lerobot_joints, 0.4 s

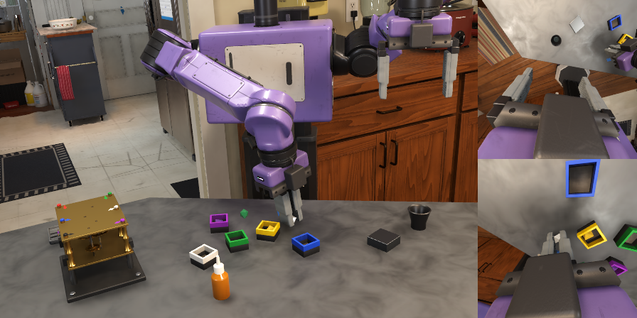R joints 105 -9 59 54 -21 -86 28, 533 96 20, -12 12 -99, 73 -66 -17, 12. L joints 155 46 37 92 -14 -112 63, 491 313 246, 0 0 -100, 0 -100 0, 94. Torso joints 687. Camera 1359 187 459, -91 -20 -36, -19 98 -8
{"right_j1.pos": 105.4, "right_j2.pos": -8.7, "right_j3.pos": 58.9, "right_j4.pos": 54.2, "right_j5.pos": -21.5, "right_j6.pos": -86.4, "right_j7.pos": 28.4, "right_grip.pos": 13, "left_j1.pos": 154.8, "left_j2.pos": 46.0, "left_j3.pos": 37.2, "left_j4.pos": 92.4, "left_j5.pos": -14.5, "left_j6.pos": -111.8, "left_j7.pos": 63.3, "left_grip.pos": 100, "t1.pos": 687.3}

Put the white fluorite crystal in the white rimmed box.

{"right_j1.pos": 109.6, "right_j2.pos": -3.8, "right_j3.pos": 59.7, "right_j4.pos": 54.0, "right_j5.pos": -21.2, "right_j6.pos": -89.8, "right_j7.pos": 25.8, "right_grip.pos": 0, "left_j1.pos": 154.7, "left_j2.pos": 45.9, "left_j3.pos": 37.3, "left_j4.pos": 92.3, "left_j5.pos": -14.4, "left_j6.pos": -111.9, "left_j7.pos": 63.2, "left_grip.pos": 100, "t1.pos": 687.0}
